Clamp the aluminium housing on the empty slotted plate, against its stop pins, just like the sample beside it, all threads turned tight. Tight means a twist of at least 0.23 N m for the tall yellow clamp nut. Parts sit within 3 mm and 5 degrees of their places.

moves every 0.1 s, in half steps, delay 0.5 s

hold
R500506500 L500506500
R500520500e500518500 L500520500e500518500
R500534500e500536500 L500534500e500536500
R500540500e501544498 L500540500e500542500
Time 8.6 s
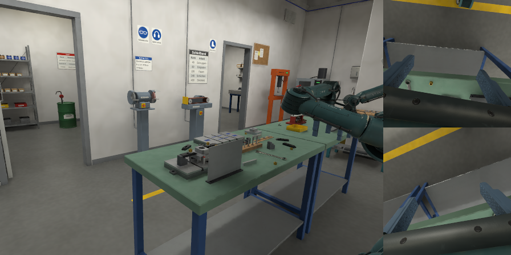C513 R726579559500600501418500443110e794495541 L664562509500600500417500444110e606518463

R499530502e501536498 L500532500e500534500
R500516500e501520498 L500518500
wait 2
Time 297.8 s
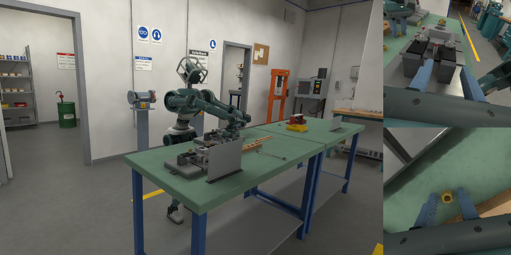C513 R578623626500600499594500533036e509542638 L593601709427521435434500575048e609581815

hold
hold
R500474500 L489506491
R499444502 L476514482
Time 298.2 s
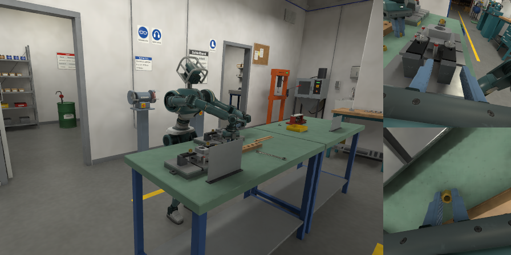C513 R578623626500600499594500533016e509542638 L593601709427521435434500575048e609581815

R501412503500498500500 L466520475502500501500
R499396509500494500500 L465520472
R501394532500484500500 L467520474
R498410558500470500500 L474516478501498498460
R497442582500456500500e492454512 L484510487501498498460
R497474596502448501500 L495502497500500500460
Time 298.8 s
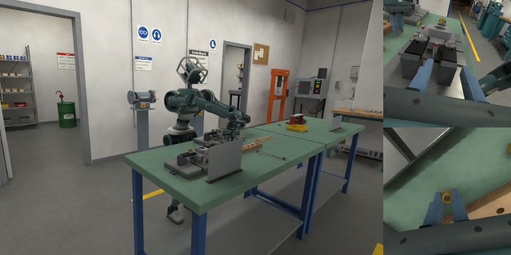C513 R578619626500600499594500533016e508539638 L591602708427521435434500575048e609583814

R498494604502444501500 L500500500500500500464
R497500606500444500500
R497500606500444500500
R497500603502444501500
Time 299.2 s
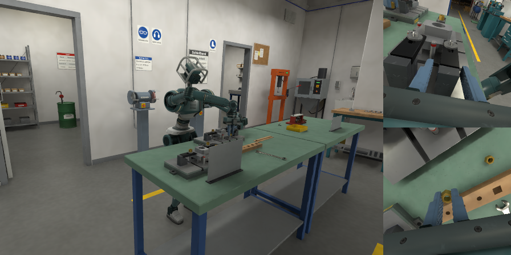C513 R578596633500600499590500544016e504528639 L583607702427521435433499575045e609586810

R497502606502444501500
R497502606500444500500e533492529
R497502603500444500500e536490536
R498500597502448501500
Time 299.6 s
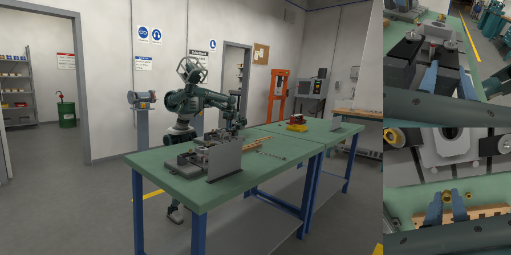C513 R578593654501600499566500575016e505523641 L583607701427521435433499575030e608586810

R497502577502458501500
R498500554500472500500
R499500528500486500500
hold
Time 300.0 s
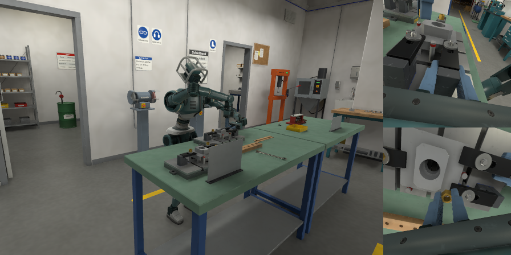C513 R578593677500600499530501596016e511522646 L583607701427521435433499575030e608586810

hold
R501500498500500500500
hold
R498504499
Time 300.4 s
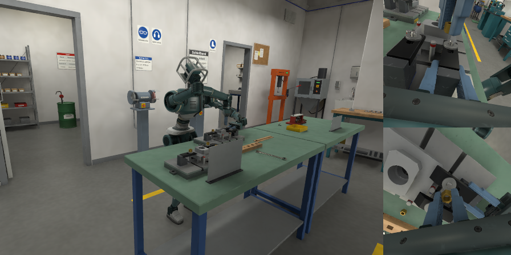C513 R578593693500600499499501600016e518521652 L583607701427521435433499575030e609587810

R495508497
R493510496502500501500
R493508496
R495508497
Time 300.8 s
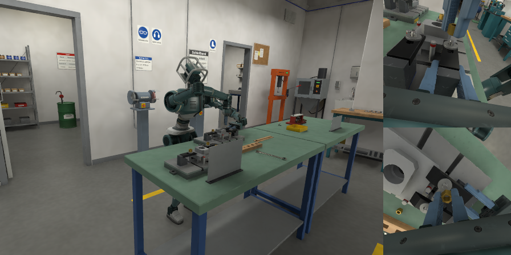C513 R578593695500600499496501600016e518521652 L583607701427521435433499575030e608586810

R497510498
R498512499
R500512500
R500512500
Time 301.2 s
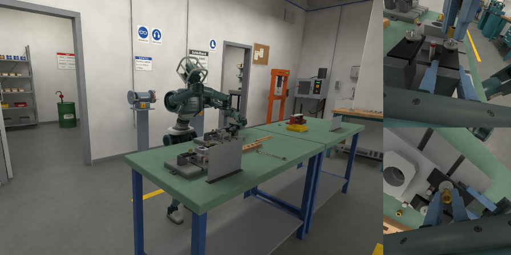C513 R577595694500600500496500600016e518522652 L583607701427521435433499575030e608587810

R500510500
R500500500 L500500500
hold
hold
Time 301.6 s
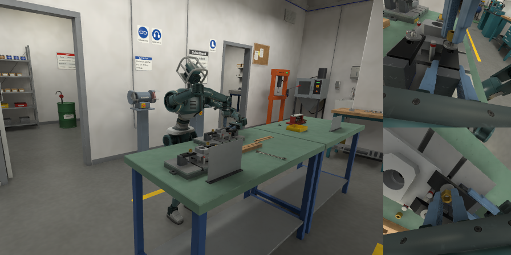C513 R576597693500600500496500600016e518523651 L583607701427521435433499575030e609586810

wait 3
R500500500500512500500
R500502500500526500500
R500502500500542500500
R500502500498556499500
R500502500498578499500
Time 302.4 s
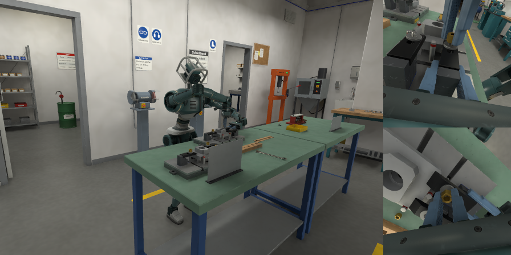C513 R576597694500600500496500600016e518523651 L583607701427521435433499574030e609587810

R501502498500596500500e498476513
R499502497500606500500
R498502499498610499500
R498502499498610499500
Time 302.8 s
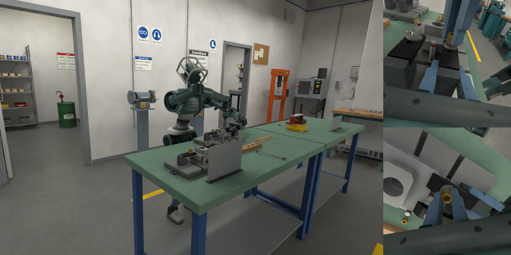C513 R576597693500600500514500599016e518523651 L583607701427521435433499574030e609586810

R499500497500610500500e498470521
R499500497500610500500
R498500499497608501500
R498500499497608501500
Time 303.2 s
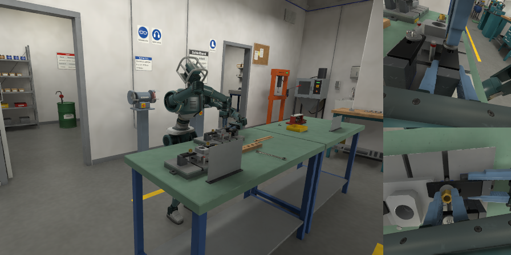C513 R576597693500600500564500577016e518518653 L583607701427521435433499574030e609587810

R497500501497610501500e501468532
R497500501497610501500
R497500501497608501500e501468539
R498500499499608502500
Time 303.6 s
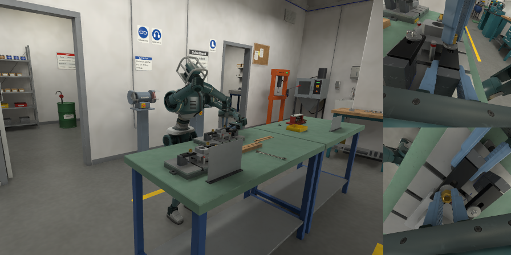C513 R576597693500600500600500498016e517513657 L583607701427521435433499574030e609586810

R498500499499610502500
R498500499499610502500
R497500501497610501500e502480533
R497500501497608501500e502492518
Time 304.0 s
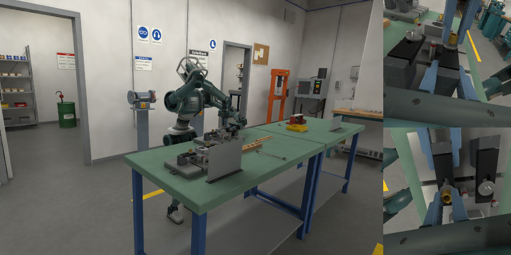C513 R576597694500600500568500427016e517506663 L583607701427521435433499574030e609586810

R500500500499608502500e502500504
R500500500499610502500e503502502
R500500500499610502500e504502501
R500500500499608502500e502500504
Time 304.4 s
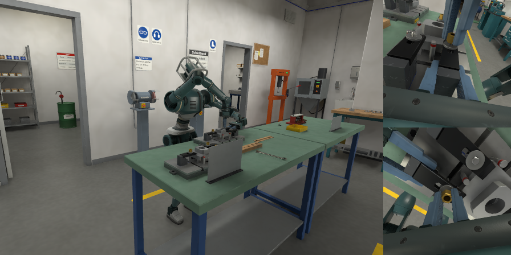C513 R576597694501600501495501400016e517501670 L583607701427521435433499574030e609587810

R500500500499610502500e503502502
R500500500499610502500e502502504
R500500500499606502500e502502501
R500500500499590502500
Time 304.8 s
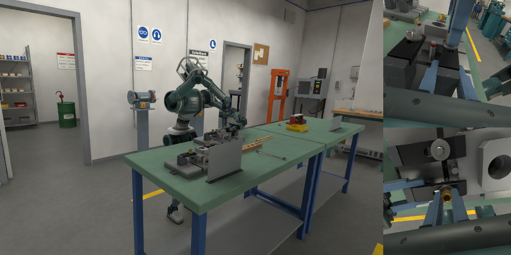C513 R576597694501600500425501434016e517500672 L583607701427521435433499574030e609586810

R500500500499568502500e503494514
R500500500499538502500
hold
hold
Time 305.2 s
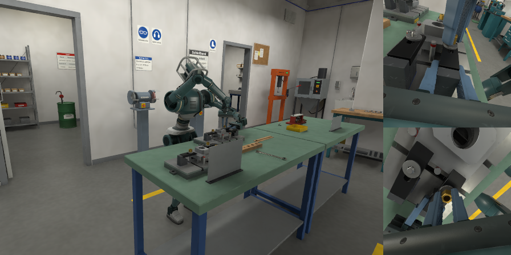C513 R576598694501600500400501497016e518500673 L583607701427521435433499574030e609586810

R498500499500500500510
hold
hold
hold
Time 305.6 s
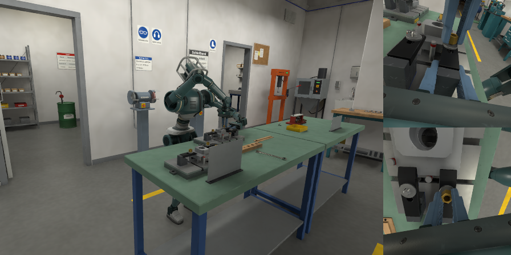C513 R576598694500600500416500554016e518499675 L583607701427521435433499574030e609586810

R502500501500496500500
R500502500500488500500
R498502499500474500500
R497502501500450500500
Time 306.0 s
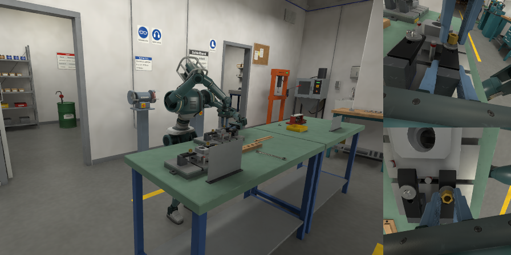C513 R576598694500600500417500555026e518499675 L583607701427522435433499574030e609586810

R499500502500426500500
R500500500502406501500
R501500498502394501500
R500502500500390500500
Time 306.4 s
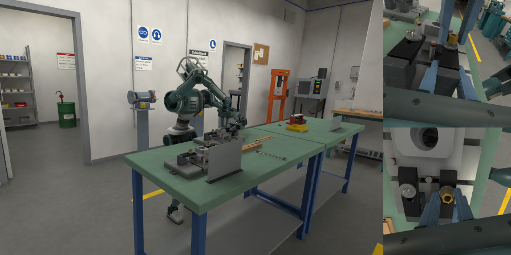C513 R576598694500600500413500550026e518499674 L583607701427521435433499574030e609586810

R500500500501388498500
R500500500503388499500
R500500500502388501500
R501500503500388500500e502526479
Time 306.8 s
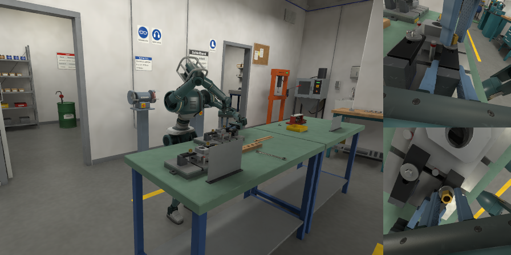C513 R576598694500600500400500494026e518503668 L583607701427521435433499574030e609586810

R500500500500388500500
R500500500500388500500
R500500500500388500500
R500500500502388501500
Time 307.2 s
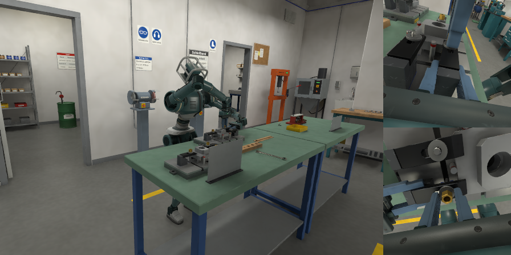C513 R576598694500600500436500423026e517510660 L583607701427521435433499574030e609586810

R499500502502388501500e500522486
R500500500503388499500
R500500500501386498500
R500500500500386500500
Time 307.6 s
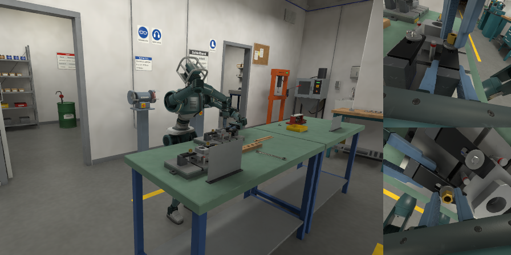C513 R576598694500600499512499401026e518516655 L583607701427521435433499574030e609587810

R502500501500388500500e503520492
R500502500502388501500
R500500500502388501500
R500500500500388500500e502516494
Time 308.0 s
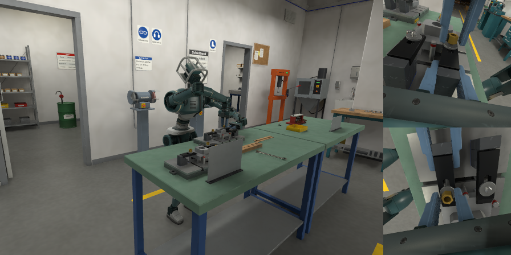C513 R576598694500600500581500441026e518521652 L583607701427522435433499574030e609587810

R500500500500388500500
R499500502500388500500
R500500500500388500500
R500500500500398500500
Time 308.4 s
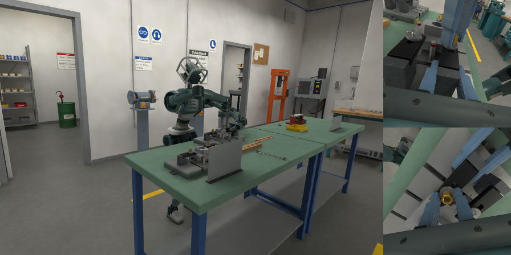C513 R576598694500600500598500519026e518526649 L583607701427521435433499574030e609587810

R500500500502414501500e501508498
R500500500500448500500
hold
R500500500500498500500
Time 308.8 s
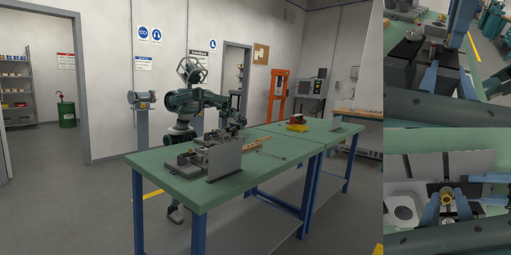C513 R576598694500600500553500585026e518530648 L583607701427521435433499574030e609586810

R500500500500500500474
hold
hold
hold
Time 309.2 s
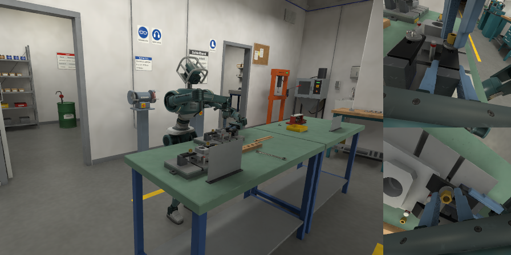C513 R576598694500600500505500600026e518532647 L583607701427521435433499574030e609586810

R500500500500508500500
R500500500500536500500
R500500500500568500500
R500500500500594500500
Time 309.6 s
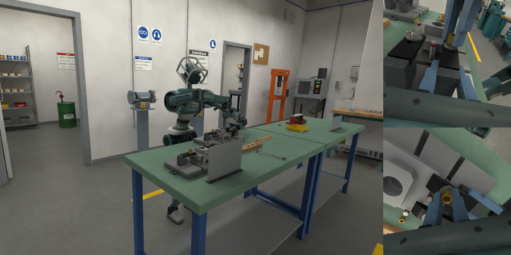C513 R576598694500600500505500600016e518532647 L583607701427521435433499574030e609586810

R500500500500608500500
R500500500500614500500e498480506
R500500500500614500500
R500500500500614500500
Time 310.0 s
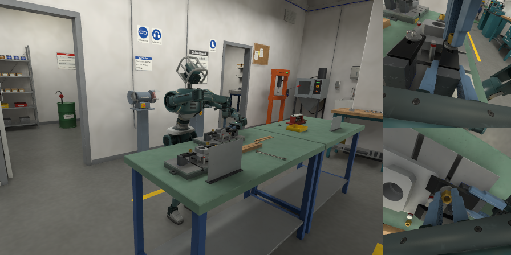C513 R576598694500600500522500597016e518532647 L583607701427521435433499574030e609586810

R499500502500614500500e499478509
R499500502500616500500
R499500502500616500500
R500500500500614500500e500474514
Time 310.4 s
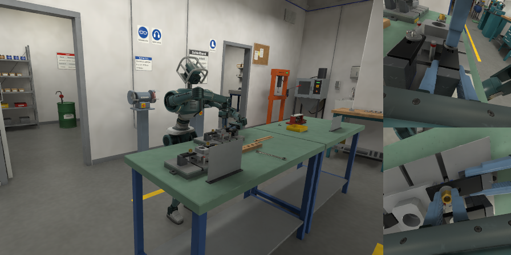C513 R576598694500600500585500553016e518529648 L583607701427521435433499574030e609586810

R500500500500614500500
R500500500500614500500
R500500500500614500500
R500500500500616500500
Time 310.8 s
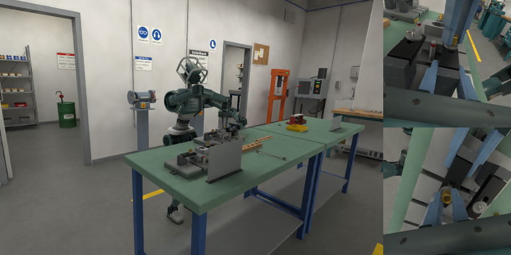C513 R576598694500600499599499483016e518525650 L583607701427521435433499574030e609586810

R500500500500616500500e498470521
R500500500500614500500
R500500500500614500500
R500500500498616499500
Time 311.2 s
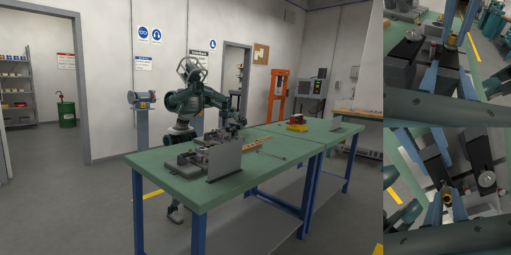C513 R576598694500600499554499416016e518520653 L583607701427521435433499574030e609587810

R500500500498614499500
R500500500498614499500e500466533
R500500500500614500500
R500500500500616500500
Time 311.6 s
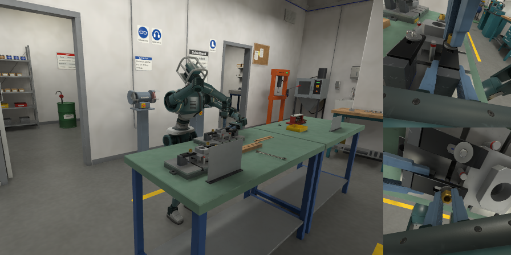C513 R576598694500600500463500407016e518514657 L583607701427521435433499574030e609587810

R501500498500614500500
R501500498498604499500
R501498498497586501500
R500498500499552502500
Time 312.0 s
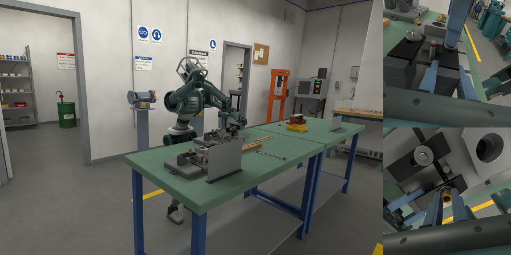C513 R576598694500600500406500465016e518508663 L583607701427521435433499574030e609587810

hold
hold
hold
hold
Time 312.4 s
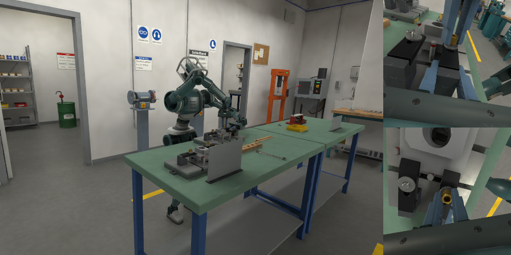C513 R576598694500600500409500542016e518502670 L583607701427521435433499574030e609586810

hold
R497498501500500500500
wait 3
R500498500500500500510
hold
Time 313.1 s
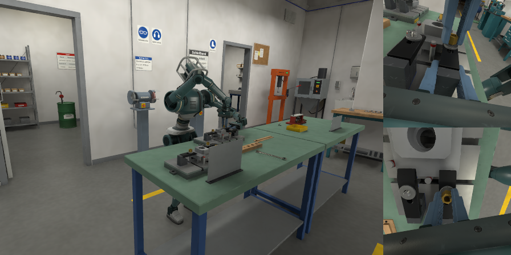C513 R576598694500600500416500555016e518500673 L583607701427521435433499574030e609586810

hold
hold
R500502500500494500500
R500502500500482500500
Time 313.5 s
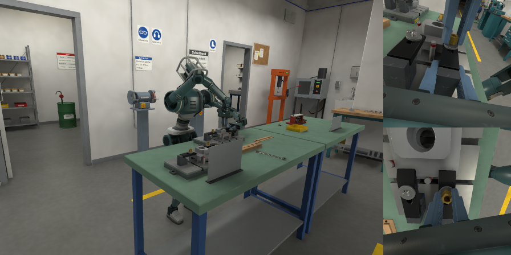C513 R576598694500600500416500555016e518500673 L583607701427521435433499574030e609586810

R500500500500462500500
R500500500500438500500
R500500500500416500500
R500500500500400500500
R500500500500392500500
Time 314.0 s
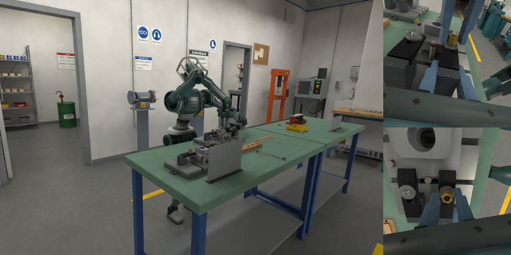C513 R576598694500600500415500553026e518500673 L583607701427521435433499574030e609586810

R500500500502388501500
R500500500502388501500e500528471
R500500500500388500500
R499500502500388500500
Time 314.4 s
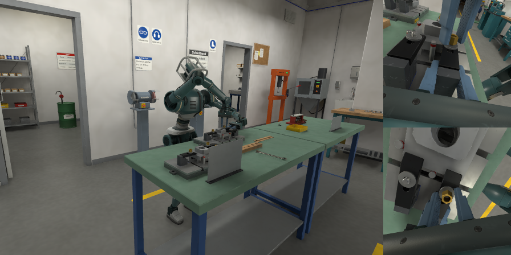C513 R576598694500600500401500514026e518503668 L583607701427521435433499574030e609586810

R500500500500386500500
R500500500503388499500
R500500500502388501500
R500500500500388500500e501522484
